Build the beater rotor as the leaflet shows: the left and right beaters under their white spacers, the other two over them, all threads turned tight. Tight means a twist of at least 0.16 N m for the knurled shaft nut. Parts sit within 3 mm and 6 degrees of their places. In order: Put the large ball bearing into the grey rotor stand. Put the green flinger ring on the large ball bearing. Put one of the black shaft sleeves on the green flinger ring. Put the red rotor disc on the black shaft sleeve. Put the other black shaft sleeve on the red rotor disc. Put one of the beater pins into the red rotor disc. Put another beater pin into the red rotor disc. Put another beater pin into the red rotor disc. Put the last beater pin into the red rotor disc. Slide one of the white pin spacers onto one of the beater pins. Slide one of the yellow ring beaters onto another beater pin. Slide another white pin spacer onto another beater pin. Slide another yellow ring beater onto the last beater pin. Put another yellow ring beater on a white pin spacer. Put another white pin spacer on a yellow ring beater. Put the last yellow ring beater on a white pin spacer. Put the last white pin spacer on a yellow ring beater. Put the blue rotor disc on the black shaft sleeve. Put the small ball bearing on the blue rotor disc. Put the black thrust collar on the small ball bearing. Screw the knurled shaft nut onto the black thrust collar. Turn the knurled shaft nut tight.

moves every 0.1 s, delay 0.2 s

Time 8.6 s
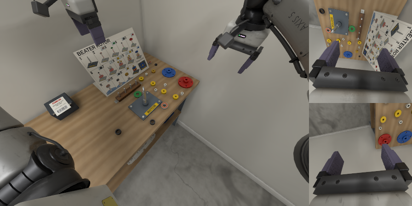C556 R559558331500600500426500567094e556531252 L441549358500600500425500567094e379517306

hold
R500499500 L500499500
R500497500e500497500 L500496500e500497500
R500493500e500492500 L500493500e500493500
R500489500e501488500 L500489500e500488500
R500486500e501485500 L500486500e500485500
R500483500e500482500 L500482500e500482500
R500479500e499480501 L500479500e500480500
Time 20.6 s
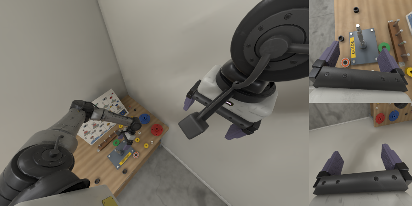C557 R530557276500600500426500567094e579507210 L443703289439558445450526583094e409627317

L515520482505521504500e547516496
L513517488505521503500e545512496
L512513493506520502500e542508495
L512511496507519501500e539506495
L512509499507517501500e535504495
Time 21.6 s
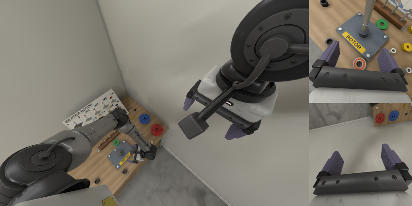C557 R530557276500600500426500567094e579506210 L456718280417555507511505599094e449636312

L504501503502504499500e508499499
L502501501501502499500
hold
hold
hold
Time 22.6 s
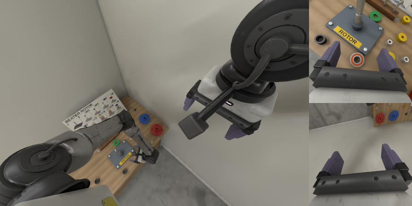C557 R530557276500600500426500567094e579507210 L458724281418555517520500598086e453638310

L501522499500500500500
L501511500
L500504500
hold
hold
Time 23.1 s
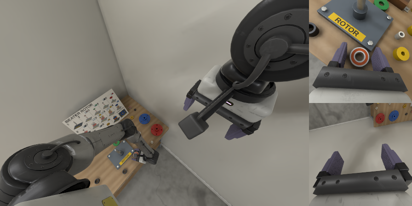C557 R530557276500600500426500567094e579507210 L459735281418554517520500598061e456644300

L500500500500500500479
hold
hold
hold
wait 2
L500498500
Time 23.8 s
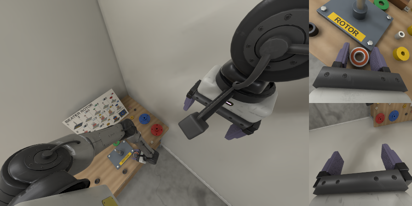C557 R530557276500600500426500567094e579507210 L459735281418554517520500598047e456644300

L500489500
L500479500
L500467501e495483524
L499459501
L494453501500497501500
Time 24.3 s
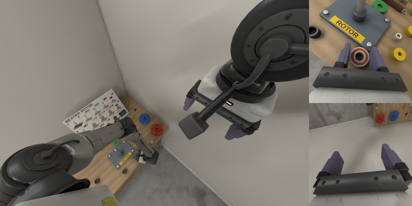C557 R530557276500600500426500567094e579507210 L459729281418555517520500598046e454640306

L486451501500495501500
L476450501500493501500
L469450502500491500500e463471529
L464452502500490501500
L460455503500491501500
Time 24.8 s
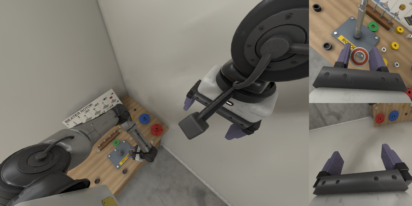C557 R530557276500600500426500567094e579507210 L454708281417555513515500599046e445631318

L456461503500491501500
L455469503500491501500
L466489502500493501500
L481507501500495501500
L493511500
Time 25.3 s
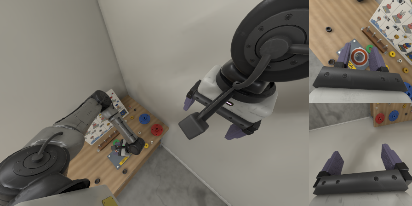C557 R530557276500600500426500567094e579507210 L431685283416555498497500600046e418614329

L498505500
hold
hold
L500508500
L500517500
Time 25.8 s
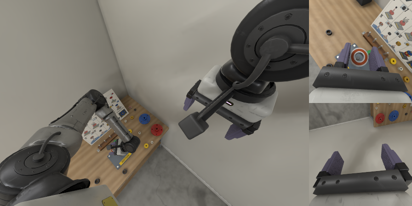C557 R530557276500600500426500567094e579507210 L428689283416554496494500600046e417615328

L500523499
L501522500
L500519500
L500517500
L500521500
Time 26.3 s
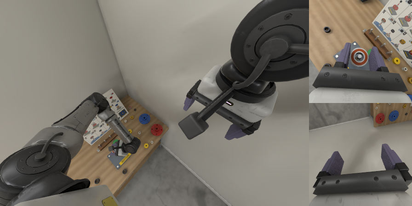C557 R530557276500600500426500567094e579507210 L428698283416554495495500600046e420620325

L500528500e511513493
L501533500
L501534500500500499500
L500534500
L500532500
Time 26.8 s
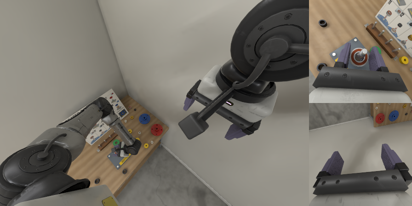C557 R530557276500600500426500567094e579507210 L428709283416554495494500600046e424626322

L500526500
L500519500
L501509500
L501503500
hold
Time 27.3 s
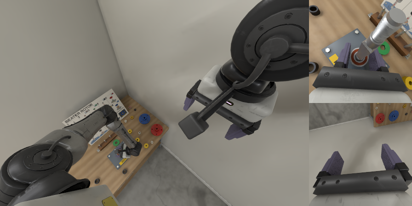C557 R530557276500600500426500567094e579506210 L428725283416554495494500600046e429634315

hold
L500500500500500500524
hold
hold
hold
hold
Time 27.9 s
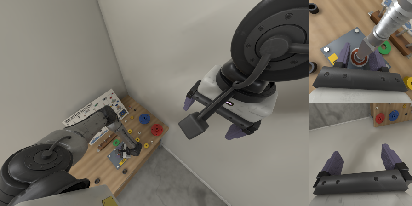C557 R530557276500600500426500567094e579507210 L428725283416555495494500600057e429634315

hold
L502499500
L508494500
L516489501
L526484502
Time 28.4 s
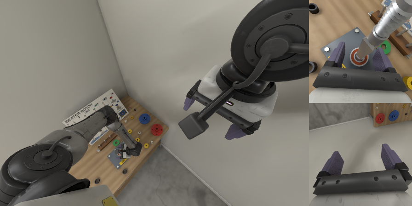C557 R530557276500600500426500567094e579507210 L429724283416555495494500600070e429634316

L532480502e517492508
L533479503499502497500
L530481506498505494500
L523484513496508490500
L518487521495510487500
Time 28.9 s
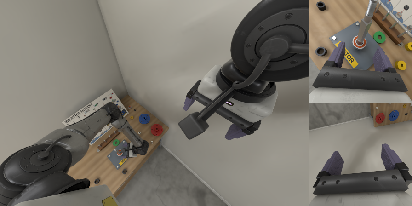C557 R530557276500600500426500567094e579507210 L442716284418557496496501600070e435631319

L505491528495510485500
L495496529495511485500
L484501527495511485500
L480504524495511485500
L475506520495511485500
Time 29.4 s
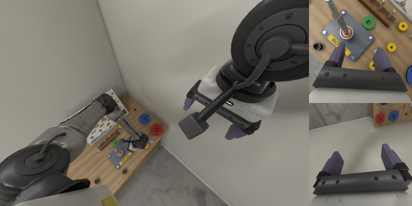C557 R530557276500600500426500567094e579507210 L447711296434575504516508598070e430621326

L474508516495511485500e464480503
L472510512495511485500e465482500
L473511509495511485500
L471512506495511485500
L472513504495511484500
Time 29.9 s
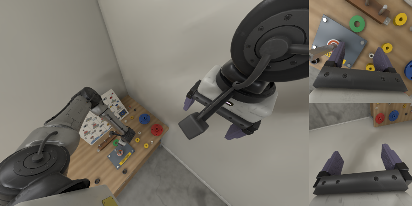C557 R530557276500600500426500567094e579507210 L434715305458590507537510592070e411611329

L472515502495511484500
L474517501495511485500
L477520498495511485500
L482522497495510486500
L488519497496508489500
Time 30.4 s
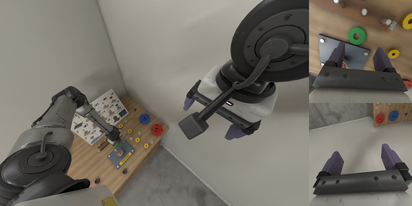C557 R530557276500600500426500567094e579507210 L420723306485599505557505582070e395605325

L495514499497506492500
L499508499
L500503500500501498500
hold
hold
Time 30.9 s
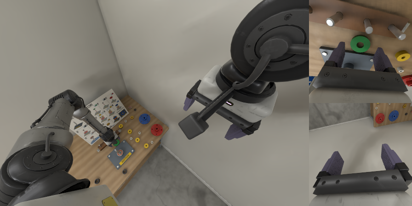C557 R530557276500600500426500567094e579507210 L416730305500600500566500575070e391608321

hold
hold
L500508499
L500517499
L501521499
L500519500
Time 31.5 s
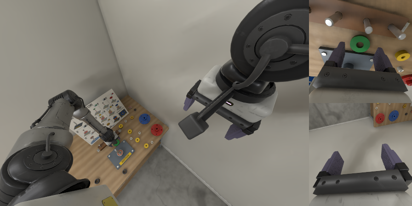C557 R530557276500600500426500567094e579507210 L415732305500600500566500575070e392610321

L500511501
L500504500
hold
hold
L500500500500500500479
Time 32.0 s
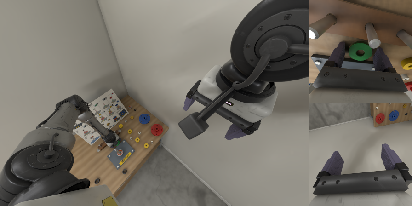C557 R530557276500600500426500567094e579507210 L416739305500600500566500575070e395615320

hold
hold
hold
hold
hold
hold
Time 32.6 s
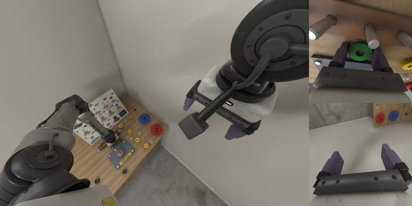C557 R530557276500600500426500567094e579507210 L416739305500600500566500575055e395615320

hold
L500499499
L499491498
L495482494
L484481481
L472486465e476491490
L465491454
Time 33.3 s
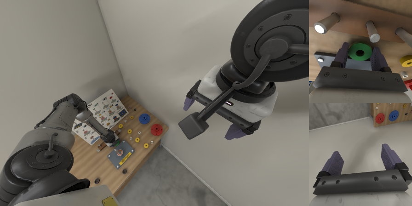C557 R530557276500600500426500567094e579507210 L414734304500600501566500575055e390611319

L465493454
L465494454
L466495456
L473498466
L482501477
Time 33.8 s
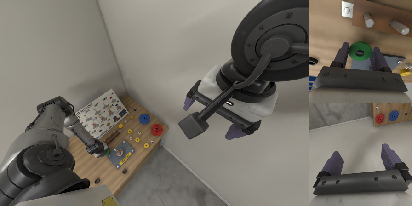C557 R530557276500600500426500567094e579507210 L397730281500600500566500575055e378610310

L492502489
L497501496
hold
hold
L500508500
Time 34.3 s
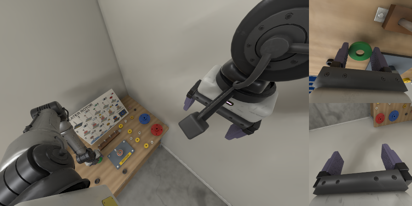C557 R530557276500600500426500567094e579506210 L390730273500600500566499575055e376611307

L500516500
L501520499
L500518500
L500511501
hold
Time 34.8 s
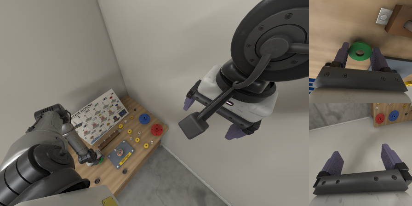C557 R530557276500600500426500567094e579506210 L390735272500600500566500575055e377616306

hold
L500500500500500500515
hold
hold
hold
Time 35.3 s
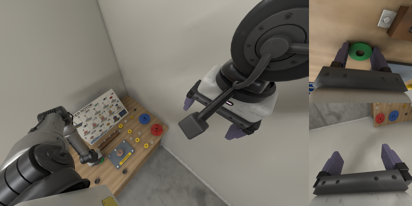C557 R530557276500600500426500567094e579506210 L390739272500600500566500575056e378618305

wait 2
L500499500
L500493500
L499487500502501501500
L499487501506505503500
L499492502510509506500e504502502
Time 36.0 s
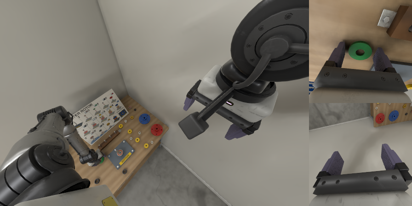C557 R530557276500600500426500567094e579506210 L390737272500600500566500575070e378616306

L500496502513512507500e507508500
L500496503514513507500
L499495502514512507500
L500495502514512506500
L500495501514512506500
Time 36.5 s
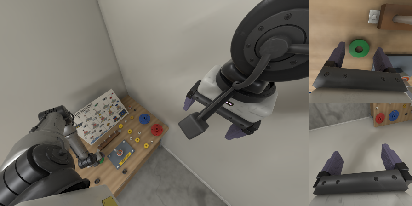C557 R530557276500600500426500567094e579507210 L390733273493598518577494563070e379618305

L499495501514512507500
L500495502514512507500
L500495502514512507500
L501495502514512507500
L501495501514512507500
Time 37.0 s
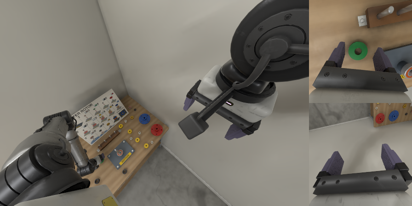C557 R530557276500600500426500567094e579507210 L390730274488588546591491541070e382626301

L501494501514513507500
L500494501514513507500e508514491
L502495501513512506500
L503497501513511506500
L501499501510508505500
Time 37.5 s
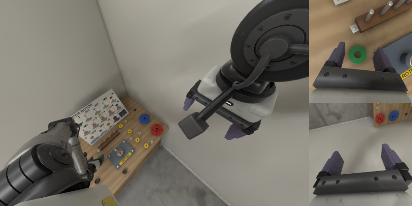C557 R530557276500600500426500567094e579507210 L390727275491574567598495520070e384631296

L500500500507506504500
L500500501504503502500
hold
hold
L500509500
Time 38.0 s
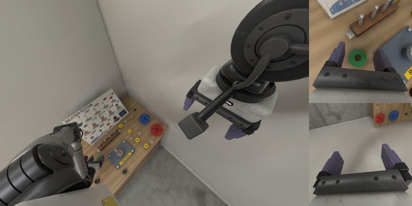C557 R530557276500600500426500567094e579507210 L391727275495562579600500506070e387636292

L500517500
L501521499
L500519500
L500512500
hold
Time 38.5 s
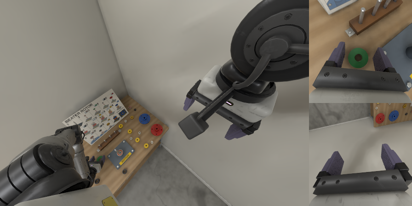C557 R530557276500600500426500567094e579507210 L391732275495562579600500506070e388639289

hold
hold
L500500500
L500500500500500500479
hold
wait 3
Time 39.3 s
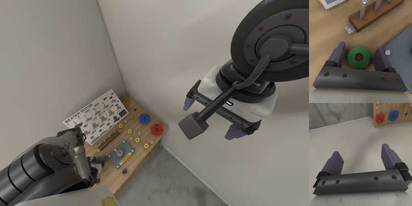C557 R530557276500600500426500567094e579507210 L391735275495562579600500506070e389641288

hold
L500499500
L500492500500501500500
L501482501
L504469502500503500500e493484518
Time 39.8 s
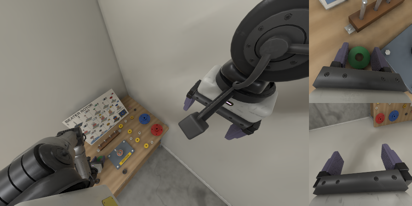C557 R530557276500600500426500567094e579507210 L391735275495562579600500506055e389641288

L510459503500504500500e490478522
L518454505500505500500e484473520
L523453507501506500500e484473518
L528455508501506499500e485474516
L531457510501506499500e487476513
